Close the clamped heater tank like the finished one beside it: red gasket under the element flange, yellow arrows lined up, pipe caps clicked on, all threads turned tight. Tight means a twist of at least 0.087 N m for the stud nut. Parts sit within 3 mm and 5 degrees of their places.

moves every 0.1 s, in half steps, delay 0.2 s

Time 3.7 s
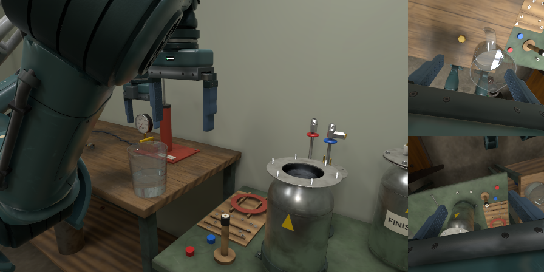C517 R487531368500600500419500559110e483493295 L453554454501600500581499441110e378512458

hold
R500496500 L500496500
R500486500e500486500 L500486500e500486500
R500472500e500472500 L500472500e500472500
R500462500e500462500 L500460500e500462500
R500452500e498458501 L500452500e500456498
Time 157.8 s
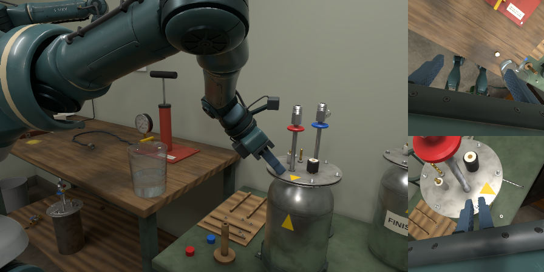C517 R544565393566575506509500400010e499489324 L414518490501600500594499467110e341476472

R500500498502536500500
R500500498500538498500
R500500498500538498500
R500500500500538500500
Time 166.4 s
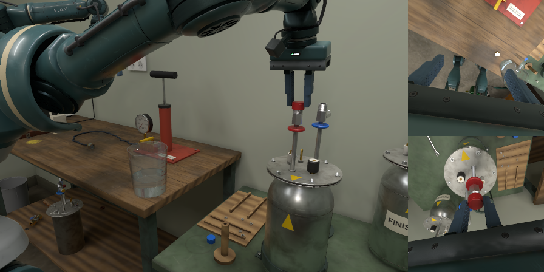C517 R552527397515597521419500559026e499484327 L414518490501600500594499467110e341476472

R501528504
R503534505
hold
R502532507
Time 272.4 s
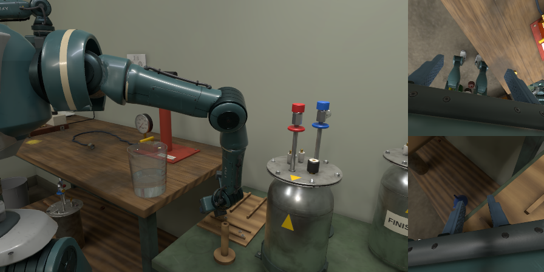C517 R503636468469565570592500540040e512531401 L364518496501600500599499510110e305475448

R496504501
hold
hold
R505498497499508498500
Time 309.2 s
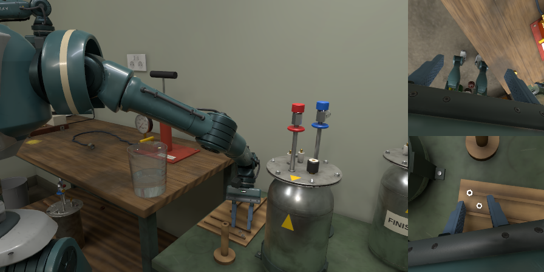C517 R530636438488591459404500529039e507546404 L364518496501600500599499510110e305476448

hold
hold
hold
hold
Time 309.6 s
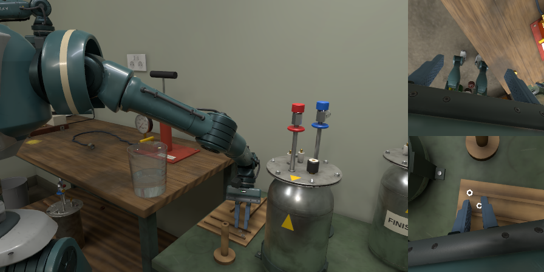C517 R530636438488591459404500529015e507546404 L364518496501600500599499510110e305476448

hold
R500502500
R500504502
R498506501
R498506501
R498508500
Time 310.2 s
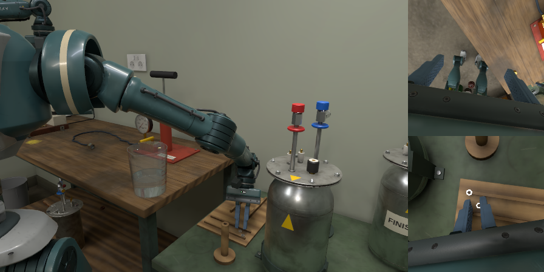C517 R530636438488591459404500529015e506547404 L364518496501600500599499510110e305476448

R498510500
R498516501
R498520501
R498514500
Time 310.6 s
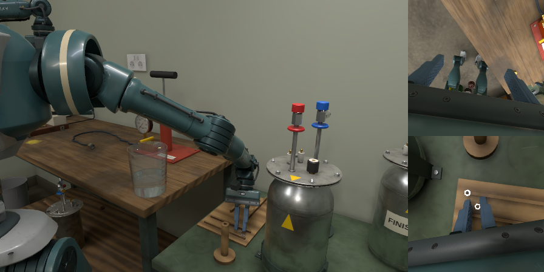C517 R529638438488591459404500529015e505548405 L364518496501600500599499510110e305476448

hold
R502506500500500500485
hold
hold
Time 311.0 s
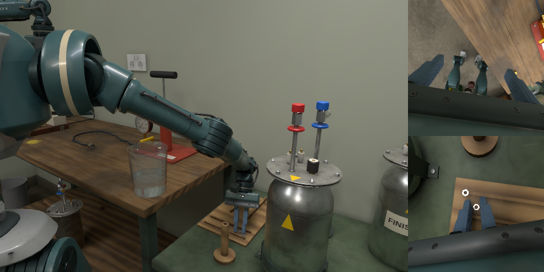C517 R529640438488590459404500529015e504550406 L364518496501600500599499510110e305476448

R500506498500500498500
hold
hold
R502488499500498500500
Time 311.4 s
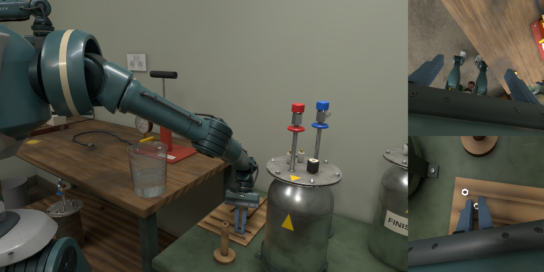C517 R529640438488590459404500529009e504550406 L364518496501600500599499510110e305476448

R503470497500494500500
R503454497500486500500
R499446496500476500500
R498446493500468500500
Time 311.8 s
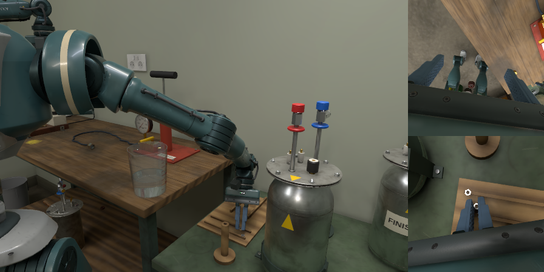C517 R529636438490591459403501525009e506547404 L364518496501600500599499510110e305476448

R496450491500464502500
R495454488500464502500
R495460488500464502500
R493464486500464502500
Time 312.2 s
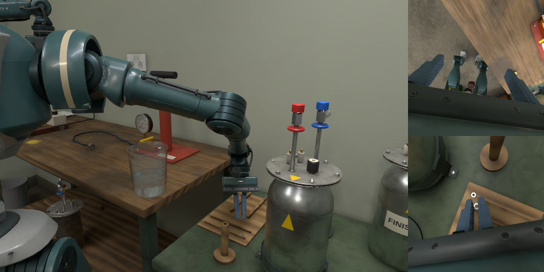C517 R528625436500591458400501501009e512534400 L364518496501600500599499510110e305476448

R492468484500464502500e497386561
R488472483500464502500
R490474481500464502500
R491476479500464502500
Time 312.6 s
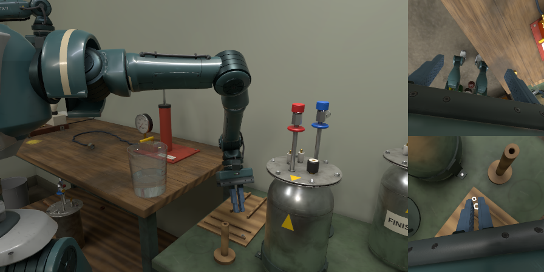C517 R526618433512591459404501473009e514512408 L364518496501600500599499510110e305475448

R491480479500464502500
R489482477500462500500
R489482477500462500500
R490482475500464502500
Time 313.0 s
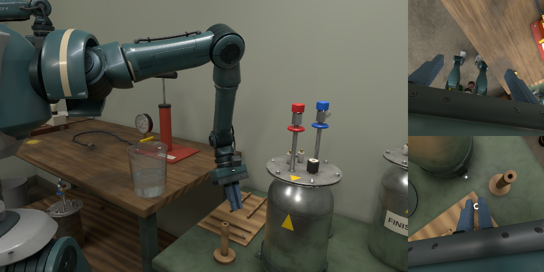C517 R524613429522591464415500447009e510496417 L364518496501600500599499510110e305475448

R489484470500464502500
R489486468500464500500
R489486468500462500500
R490486465500462500500
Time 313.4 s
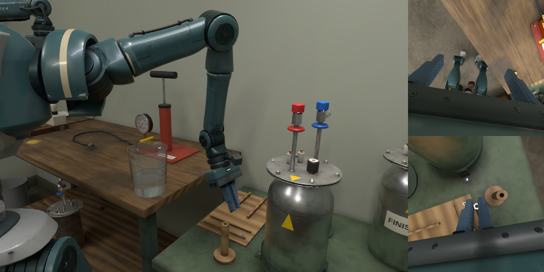C517 R521609423531591472433500426009e507487420 L364518496501600500599499510110e305475448

R489484460500464500500
R490484456500464500500
R491484452500462500500
R493482447500462500500
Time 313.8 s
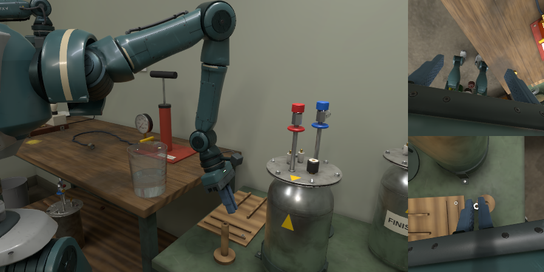C517 R519606414538591481456500410009e505482420 L364518496501600500599499510110e305475448

R496480443500462500500
R497478437500462502500
R500474432500462502500
R504470427500462500500
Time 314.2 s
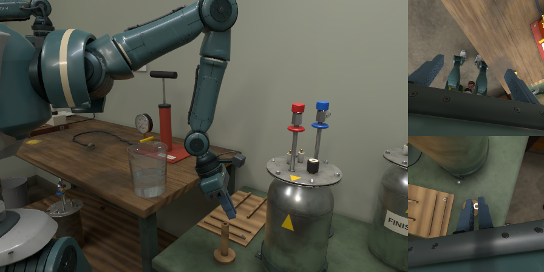C517 R518602402542590493483500401009e506479413 L364518496501600500599499510110e305475448

R507468423500462500500
R513462425500462500500
R518456426500462502500
R527450433500462502500e483470461
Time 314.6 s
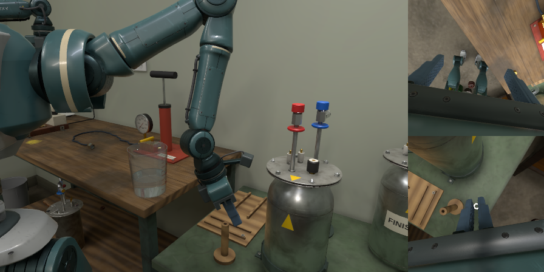C517 R520595385543590504511500401009e505475405 L364518496501600500599499510110e305475448

R533446440500462502500e482468467
R540440454500462502500e480470483
R547436470500462502500
R554432491500462502500
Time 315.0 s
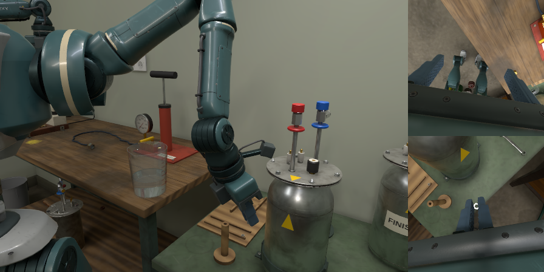C517 R526584371539590516539500408009e502468397 L364518496501600500599499510110e305476448

R558430506500462500500
R561434519500462500500
R561440530500462502500
R561448536500462502500
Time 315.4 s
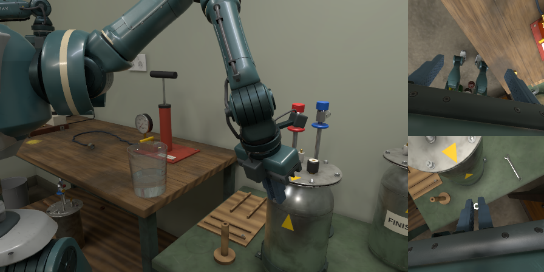C517 R539569370533591526563499423009e498463398 L364518496501600500599499510110e305476448

R558458539500462500500
R550472537500464500500
R545486536502464500500
R534508529502464500500
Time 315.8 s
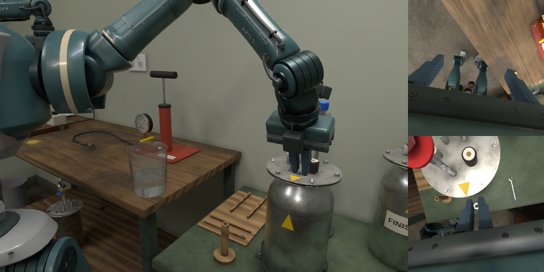C517 R552558378524591534583499444009e497462403 L364518496501600500599499510110e305476448

R523524522500466500500
R513530514500474498500
R506526508502482499500
R501516502
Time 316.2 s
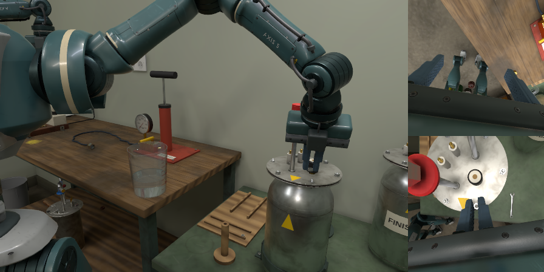C517 R558560384514591539594500467009e501468402 L364518496501600500599499510110e305476448

R500506500500498500500
hold
hold
R501502494
R503504488
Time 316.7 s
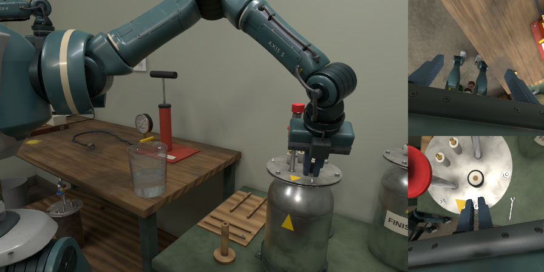C517 R559563385512591541596500472009e503471400 L364518496501600500599499510110e305476448

R502510490
R501514496
hold
hold
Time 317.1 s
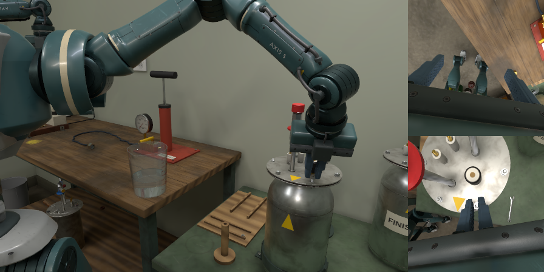C517 R559564383512591541596499472009e504472399 L364518496501600500599499510110e305476448

hold
R500506500500500502510
R500506500498500501505
hold
R500500500500500500500
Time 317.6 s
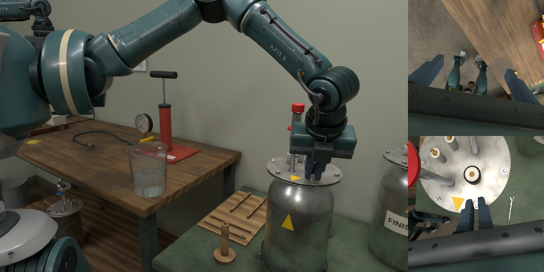C517 R559565383512591541596500472011e505472399 L364518496501600500599499510110e305476448

R503498505
R511496513
R508496516
R495496513
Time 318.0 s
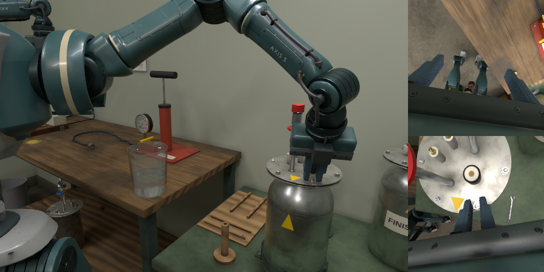C517 R559565384512591540596500472014e505473399 L364518496501600500599499510110e305476448

R484498496
R482500467
R490502458
R500504467
